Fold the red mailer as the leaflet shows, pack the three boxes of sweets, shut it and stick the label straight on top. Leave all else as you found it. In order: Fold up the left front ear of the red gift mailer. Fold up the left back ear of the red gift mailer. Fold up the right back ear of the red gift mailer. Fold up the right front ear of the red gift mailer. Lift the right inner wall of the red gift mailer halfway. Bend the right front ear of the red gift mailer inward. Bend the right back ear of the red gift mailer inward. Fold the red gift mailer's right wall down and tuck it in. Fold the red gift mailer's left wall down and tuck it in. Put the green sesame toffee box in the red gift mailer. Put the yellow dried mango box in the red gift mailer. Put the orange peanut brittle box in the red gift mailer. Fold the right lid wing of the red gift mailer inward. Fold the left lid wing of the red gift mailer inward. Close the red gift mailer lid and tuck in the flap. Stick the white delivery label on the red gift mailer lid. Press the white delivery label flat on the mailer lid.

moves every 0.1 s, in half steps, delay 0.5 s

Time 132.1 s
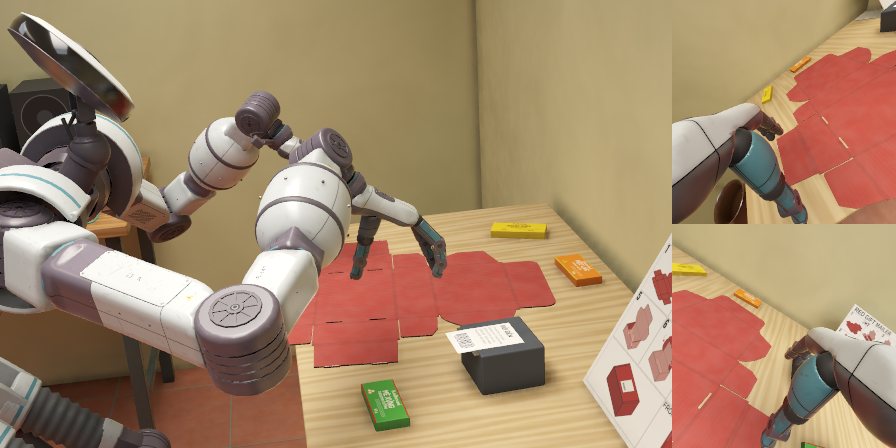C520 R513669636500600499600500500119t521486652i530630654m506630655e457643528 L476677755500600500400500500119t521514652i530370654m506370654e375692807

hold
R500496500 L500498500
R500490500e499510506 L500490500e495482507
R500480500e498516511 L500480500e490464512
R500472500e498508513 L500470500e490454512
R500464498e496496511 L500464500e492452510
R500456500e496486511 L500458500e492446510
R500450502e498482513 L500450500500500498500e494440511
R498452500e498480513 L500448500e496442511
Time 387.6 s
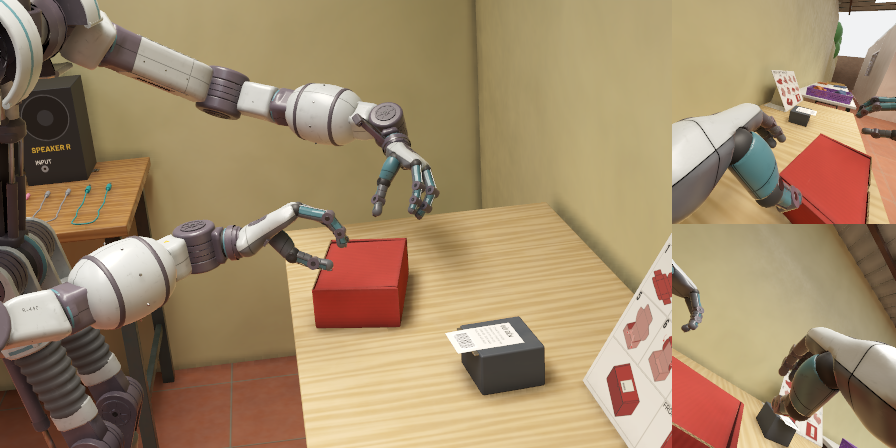C520 R485663651583553484554416500036t521530653i530586655m506587655e341656580 L519669722466575443429520568085t521495653i529390655m505389654e421621821

R551510406495500497500e517478481 L506496499514528477500t500489501i500509500m500510500
R555528417495500497500e523492494 L506498499514528477500t500489500i500510500m500511500
R559552443495500495500e536514518 L506498499515526479500t500490500i500511500m500511500
R558572472495500497500e543528535 L506502501515526479500t500491500i500511500m500511500
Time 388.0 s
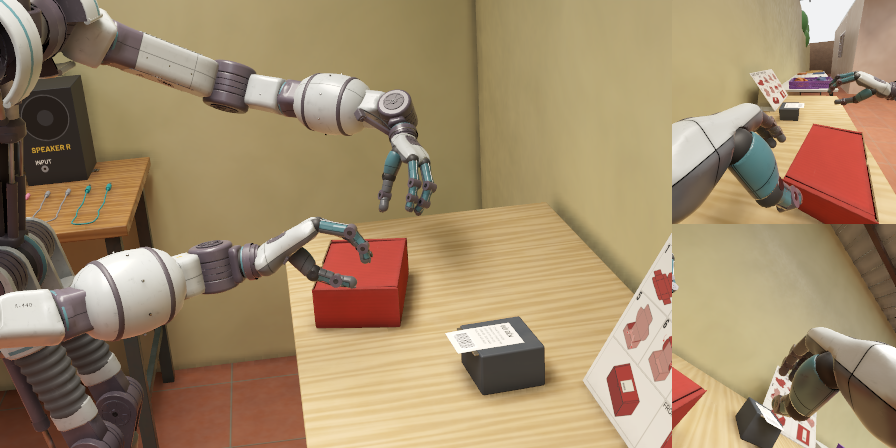C520 R496663629585550483551414503036t521530653i530586655m506587655e342647570 L521668723470585457447523582084t521494653i529390655m505390654e426617818

R537552494e531522529 L508500501514526477500t500492500i501511500m500511500
L508498501514526477500t500492500i501511500m500505500
L504500499515526479500t500493500i500505500m500505500
L502502498515526479500t500498500i500505500m500504500e515480491
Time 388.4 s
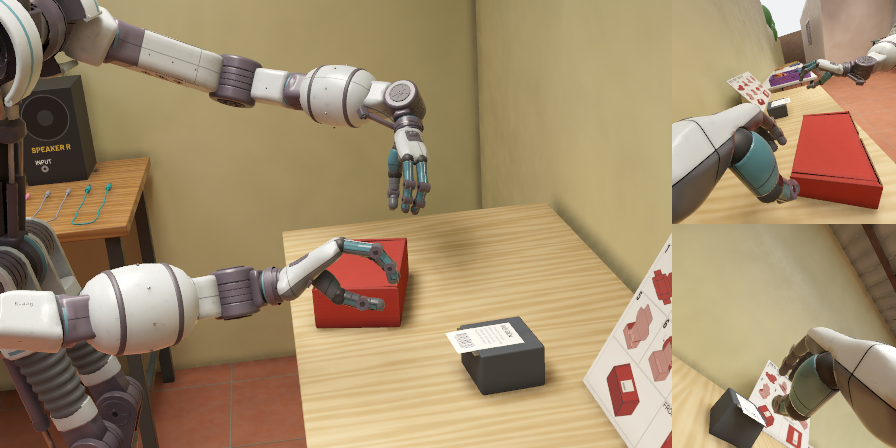C520 R507666609587546482548412506036t521530653i530586655m506587655e346643566 L522667723478594472469521593061t521481653i529399655m505401654e431613815

L504502499514526477500t500498500
L506504501513524480500t500497499i500504499m500501499
R500502500500500500500 L504502501508516488500t499500500i500501500m500501500
R500500500 Lt500499500
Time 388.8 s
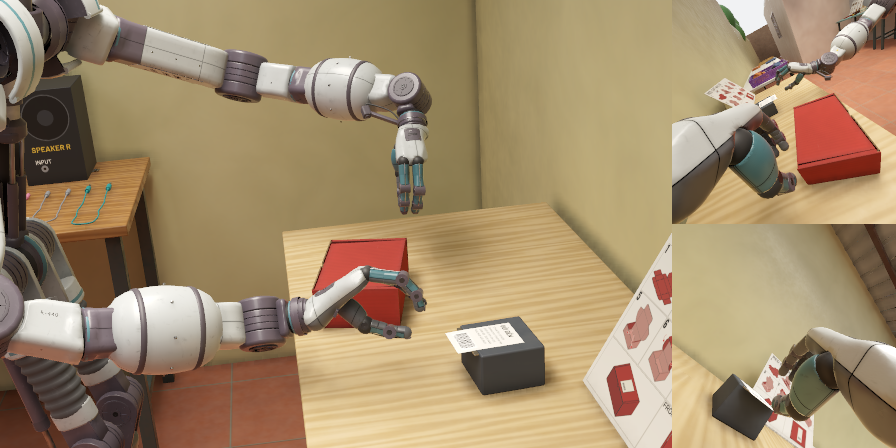C520 R515676605588544481546412508036t521530653i530586655m506587655e353647571 L525668724490598485491514599037t522471653i530413655m505414654e434610813

Lt500496500i500503500m500502500
L500502500t500500501i500500501m501500500
Lt500501500i500499500m500499500
hold
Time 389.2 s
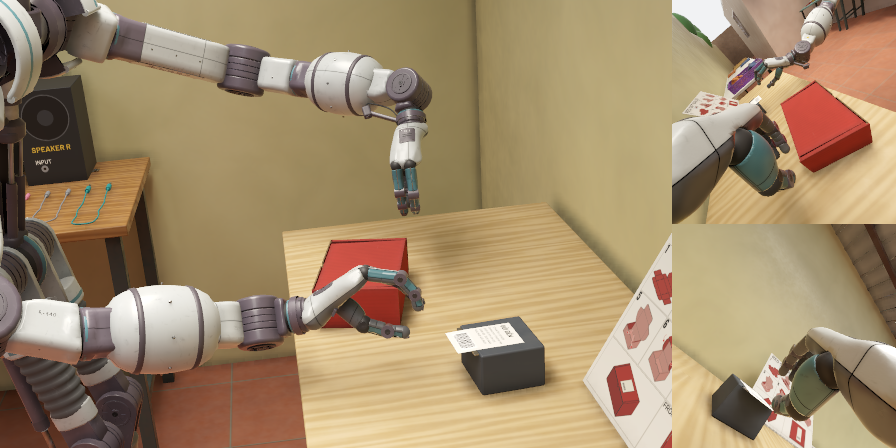C520 R515676605587544481547412508036t521530653i530586655m506587655e352646571 L526669725505600496512503599029t522467653i530418654m505418654e437606811

hold
hold
hold
R514518498t500501500i500499500m500499500
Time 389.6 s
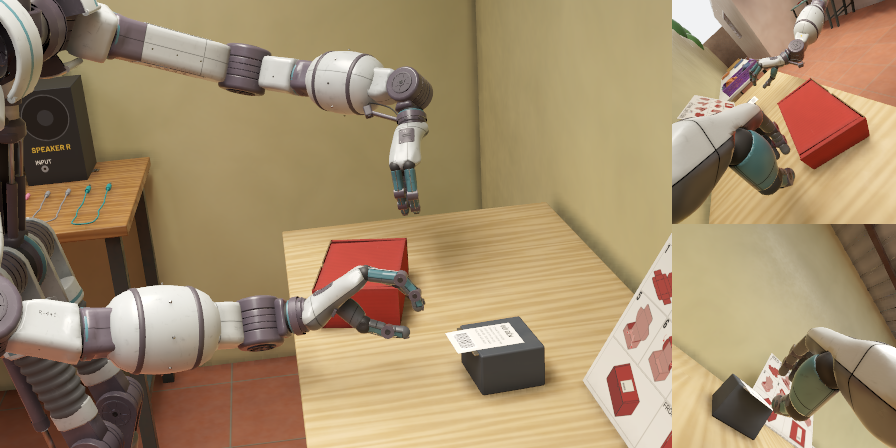C520 R515676605588544481546412508036t521530653i530586655m506587655e352646571 L526669725507600497514502599025t522464653i530420654m506419654e437606811

R528536495t500505499i500496499m500498499
R536544496t500502500i500498500m500498500
R538540496t500502500m500499500
R541530493t500504499i500497499m500498499
R546520494t500502500i500497500m500497500
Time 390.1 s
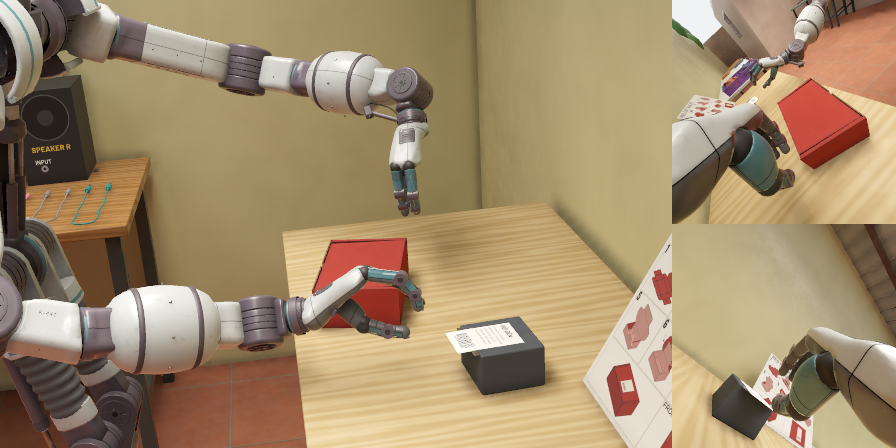C520 R515676605588544481546412508036t521530653i530586655m506587655e352646571 L526669725506600497514502599029t521467653i530418654m505417654e437606811

R550510493t500502500i500498500m500499500
R547506492t500505499i500497500m500499500
R530502495t500500501i500500501m500499500
Rt500502500i500498500
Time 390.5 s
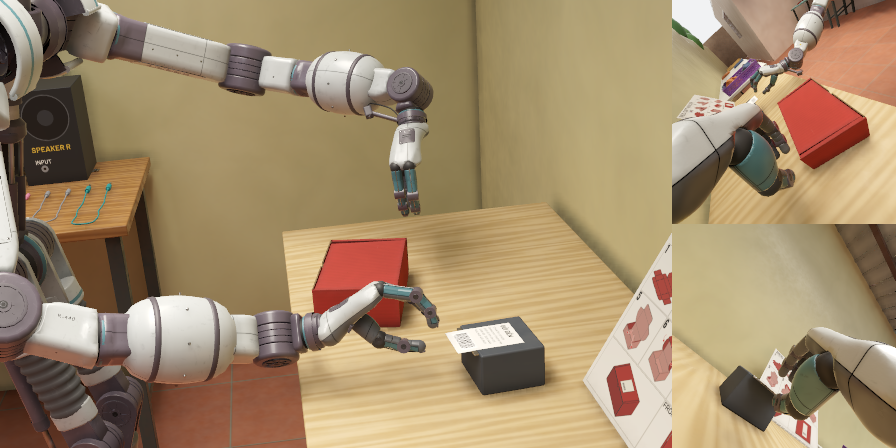C520 R522684603588544481546412508031t521532653i530584655m506585655e359649575 L526669725506600497514502599029t521467653i530418654m505417654e437606811

Rt500497500i500501500
Rt500501500i500497500m500499500
Rt500504500i500495500m500496500
Rt500504500m500495500
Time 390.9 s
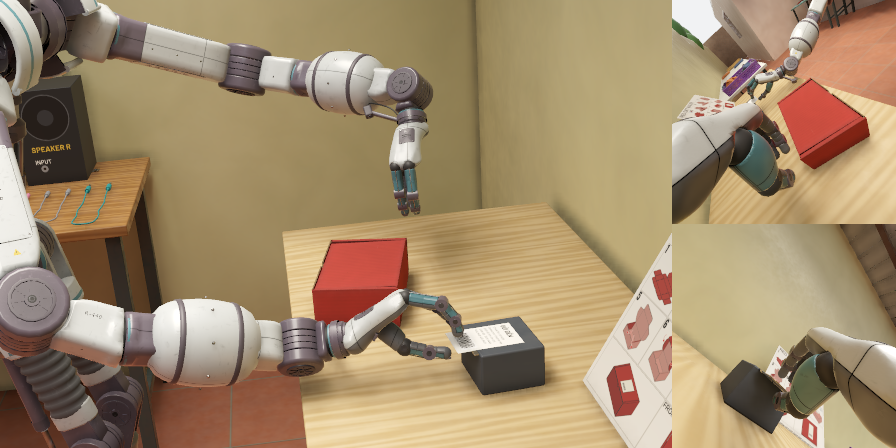C520 R532687602588544481546412508026t522536653i530581654m506583654e369649580 L526669725506600497514502599029t521467653i530418654m505417654e437606811

Rt500504500i500494500
Rt500503500i500495500m500495500
R500500500t500503500i500494500m500495500
Rt500504500i500494500m500495500
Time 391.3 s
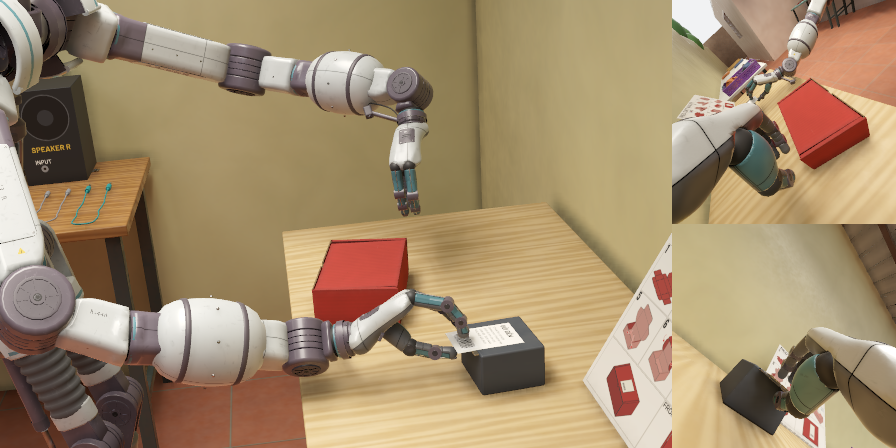C520 R533687601588544481546412508024t521536653i530580655m506582654e370649580 L526669725506600497514502599029t521467653i530418654m505417654e437606811

Ri500494500m500495500
Rt500504500i500499499m500495500 L500500500
Rt499504500m500495500
Rt499504500m500495500
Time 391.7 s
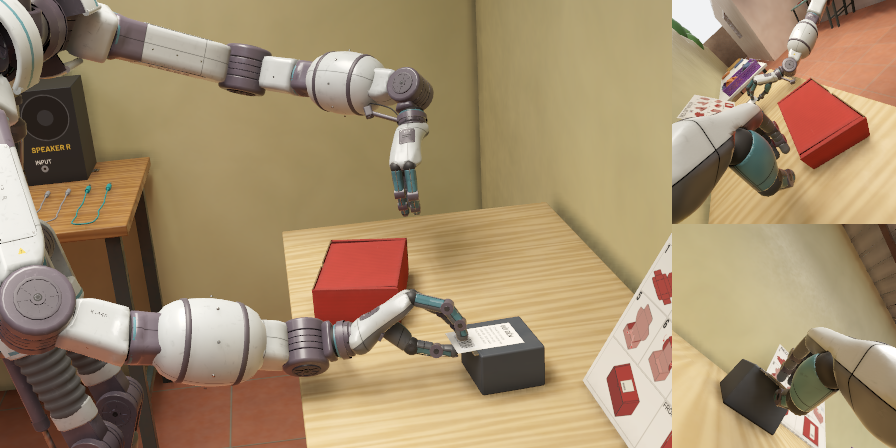C520 R533687601588544481546412508013t522541653i530573655m506576654e370649580 L526669725506600497514502599029t521467653i530418654m505417654e437606811

Rt500501500i500495499m500500499
Rt501505498i500491498m500500499
Rt501509497i500489497m500499499
Rt501510496m500498499
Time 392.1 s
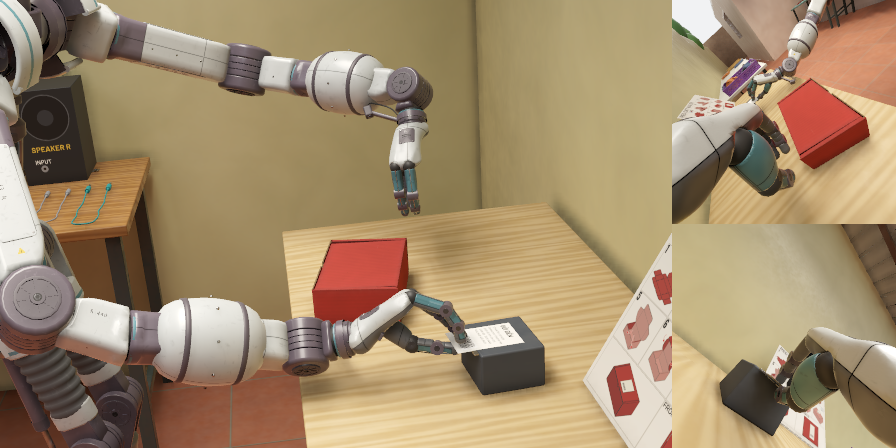C520 R533687601588544481546412508005t522544653i530569656m506571654e370649580 L526669725506600497514502599029t521467653i530418654m505417654e437606811

Rt501510497i499489496m500498499
hold
hold
hold
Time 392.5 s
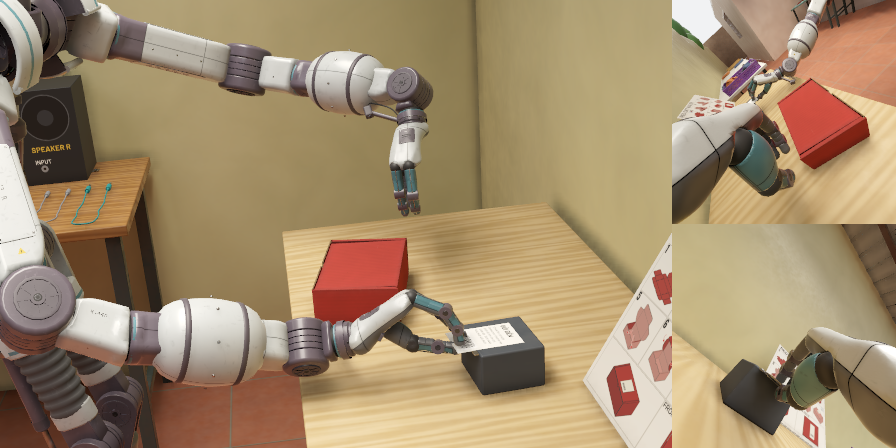C520 R533687601588544481546412508002t522546653i530569655m506567654e370649580 L526669725506600497514502599029t521467653i530418654m505417654e437606811

hold
R494492501
R488482502
R482478503
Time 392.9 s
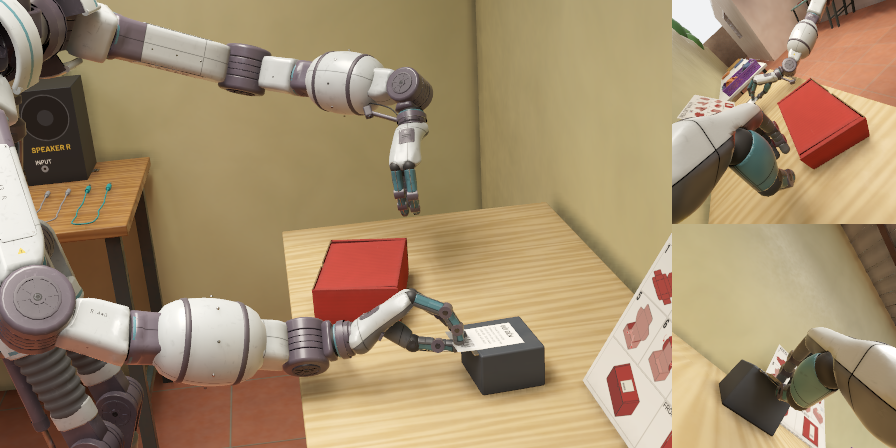C520 R533686601588544481546411508000t521548652i530568655m506566653e370649580 L526669725506600497514502599029t521467653i530418654m505417654e437606811

R478468504m501497499
R468442503
R452420506
R439414509500502500500e442478457
